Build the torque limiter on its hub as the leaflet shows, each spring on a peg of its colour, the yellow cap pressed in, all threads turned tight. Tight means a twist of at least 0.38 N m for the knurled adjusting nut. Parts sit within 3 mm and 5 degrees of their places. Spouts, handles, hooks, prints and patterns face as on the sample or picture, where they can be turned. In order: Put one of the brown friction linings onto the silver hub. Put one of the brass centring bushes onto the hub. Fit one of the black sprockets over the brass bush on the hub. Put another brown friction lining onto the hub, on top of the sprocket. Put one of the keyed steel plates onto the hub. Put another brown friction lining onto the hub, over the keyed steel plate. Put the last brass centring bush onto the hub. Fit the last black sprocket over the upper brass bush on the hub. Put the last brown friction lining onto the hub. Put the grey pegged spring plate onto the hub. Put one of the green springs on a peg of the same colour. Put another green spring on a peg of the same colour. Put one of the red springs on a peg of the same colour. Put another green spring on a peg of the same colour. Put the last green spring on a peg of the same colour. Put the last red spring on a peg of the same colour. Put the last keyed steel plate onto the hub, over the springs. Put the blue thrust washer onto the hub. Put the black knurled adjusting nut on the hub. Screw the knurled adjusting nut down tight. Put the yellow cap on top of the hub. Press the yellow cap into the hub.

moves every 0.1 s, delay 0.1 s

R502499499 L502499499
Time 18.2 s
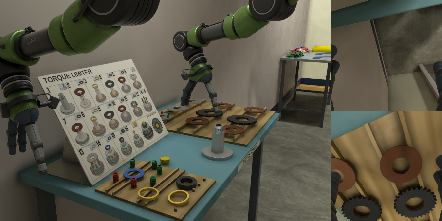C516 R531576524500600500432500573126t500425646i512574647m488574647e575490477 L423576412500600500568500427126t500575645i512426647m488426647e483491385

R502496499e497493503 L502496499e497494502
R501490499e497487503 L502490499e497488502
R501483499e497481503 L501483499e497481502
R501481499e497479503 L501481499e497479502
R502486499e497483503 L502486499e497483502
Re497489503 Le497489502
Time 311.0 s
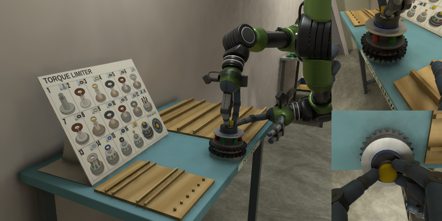C516 R546572468500600499545500589017t500482645i512515646m488516647e628509527 L570584481415526454453500588126t500573646i512428647m488427646e592511438

R501501500501501501500t500501500i500499500m500499500
R501500500t500499500i500501500m500501500
R501498500t500497500i500503500m500503500
R501495500500500500500t500496500i500504500m500504500
R501493500t500494500i500508500m500506500
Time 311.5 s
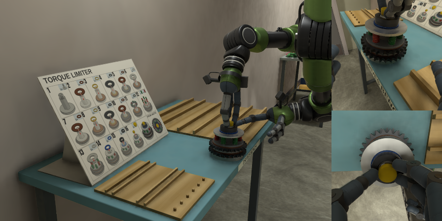C516 R546572468499600500545500589020t500480645i512516647m488518647e628509527 L570584481415526454453500588126t500573646i512428647m488427646e592511438

R501490500t500496500
R501488501t500498500
R504489506i500502500
R506492511
R509496515
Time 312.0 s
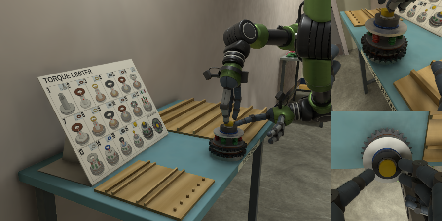C516 R546568468500600500545500589032t500475645i512524647m488524647e629509528 L570584481415526454453500588126t500573646i512428647m488427646e592511438

R509500516
R506502512
R504505507
R501505502
R501506500
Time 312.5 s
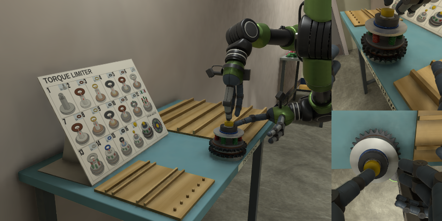C516 R549568473500600500545500589032t500475645i512524647m488524647e633510531 L570584481415526454453500588126t500573646i512428647m488427646e592511438

R501506500
R502507501
R504510502t500499501
R505513503t500498501
R505515504
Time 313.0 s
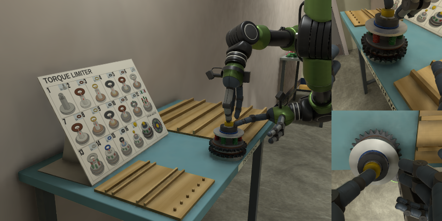C516 R549570473499600499545501589030t500476645i512524647m488524647e633510531 L570584481415525454453500588126t500573646i512428647m488427646e592511438

R505516504
R505516504t500497502
hold
Rt500496503
hold
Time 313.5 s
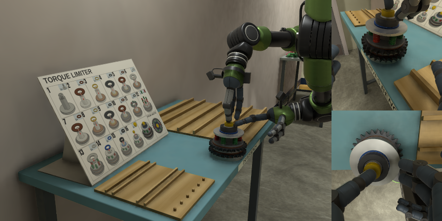C516 R549570473497600497545504589030t500477644i512524647m488524647e633510531 L570584481415525454453500588126t500573646i512428647m488427646e592511438

Rt500495504
hold
R505513504t500494504
R504509503
R503504502t500493504
R501500500t500494503
R500497498t500494502
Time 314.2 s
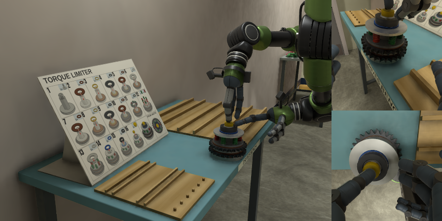C516 R549570473498600498545503589031t500475646i512524647m488524647e634510531 L570584482415525454453500588126t500573646i512428647m488427646e592511438

R498497494
R495497488
R492498482t500498500
R493500482t500503498
R496503488t500505498
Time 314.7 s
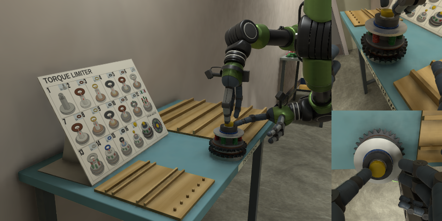C516 R547569470500600500545500589037t500470648i512524647m488524647e630509529 L570584481415526454453500588126t500573646i512428647m488427646e592511438

R499505494t500504498
R500506499
R501506500
R501505500
R501504500
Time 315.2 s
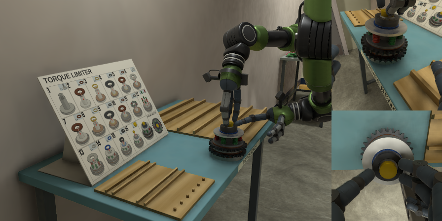C516 R546571467500600500545500589032t500475646i512524647m488524647e628509527 L570584481415526454453500588126t500573646i512428647m488427646e592511438

hold
hold
hold
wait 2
Rt500505500i500495500m500494500
R501501500
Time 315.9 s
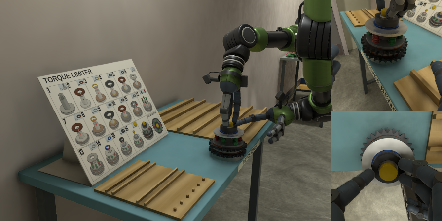C516 R546572467500600500545500589031t500475646i512523647m488523647e628509527 L570584481415526454453500588126t500573646i512428647m488427646e592511438

Rt500505500i500495500m500494500
Rt500505500i500495500m500494500
Rt500505500i500495500m500494500
R501499500t500505500i500495500m500499499
R501498500t500501500i500494500
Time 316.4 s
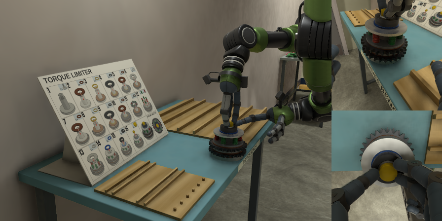C516 R546572467500600500545500589018t500482646i512517647m488518647e628509527 L570584481415526454453500588126t500573646i512428647m488427646e592511438

R501498500t500504498i500497499m500495498
R501498500t500509496i500494497m500490497
Rt500510496i500493497m500489497
Rt500511496i500492497
Rt500512496i500491497m500489497
Rt500513495i500490496m500488496
hold
Rt500506498i500495498m500494498
R501499500t500499500i500500501m500500499
Rt500498500i500502500m500502500
Rt500497500i500503500m500503500
R501498500t500496500i500504499m500503500
R501496500t500494500i500508500m500507500
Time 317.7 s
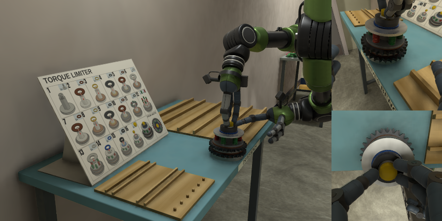C516 R546571467500600500545500589022t500480645i512518647m488520647e628509527 L570584481415526454453500588126t500573646i512428647m488427646e592511438

R501491500i500506500m500505500
R502485501i500504500
R504477503
R508469505
R512461508
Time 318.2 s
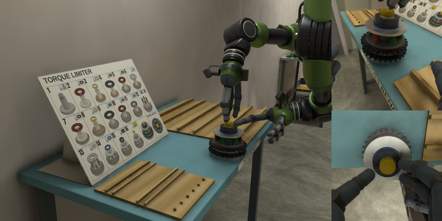C516 R546566468500600500545500589032t500475645i512524647m488524647e628509528 L570584481415526454453500588126t500573646i512428647m488427646e592511438

R515456510m500500499
R516455511
R516458510
R514464509
R511472507
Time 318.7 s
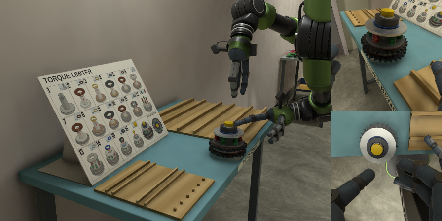C516 R552549472499600500545500589032t500475645i512524647m488524646e633510530 L570584481415526454453500588126t500573646i512428647m488427646e592511438

R508481505
hold
hold
hold
R501499500
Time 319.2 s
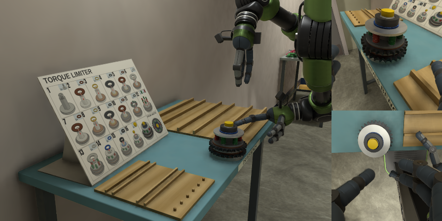C516 R554543473500600500545500589032t500475645i512524647m488524646e634510531 L570584481415526454453500588126t500573646i512428647m488427646e592511438

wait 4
R500499499
hold
hold
R501500500
hold
hold
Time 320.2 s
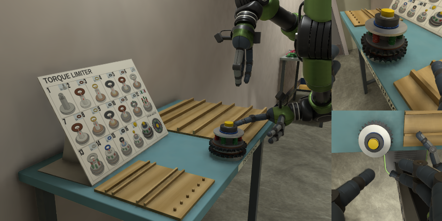C516 R554543473500600500545500589032t500475645i512524647m488524646e634510531 L570584481415526454453500588126t500573646i512428647m488427646e592511438

hold
hold
hold
hold
hold
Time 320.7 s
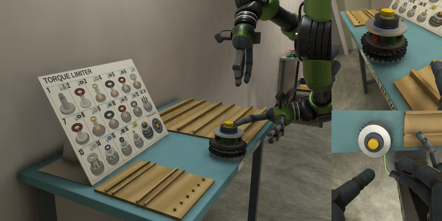C516 R554543473500600500545500589032t500475645i512524647m488524646e634510531 L570584481415526454453500588126t500573646i512428647m488427646e592511438

done
